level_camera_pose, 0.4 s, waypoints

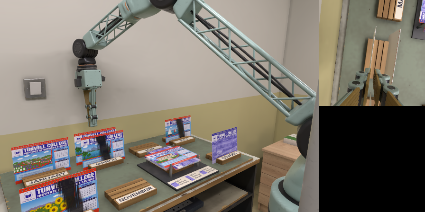R -310 294 1054, 8 99 -9, 63 -12 -77, 8. Camera 498, 0 20 98, 100 -2 0
R422573514508599491563488423008

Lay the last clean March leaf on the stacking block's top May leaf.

R421574514507599492563490423009
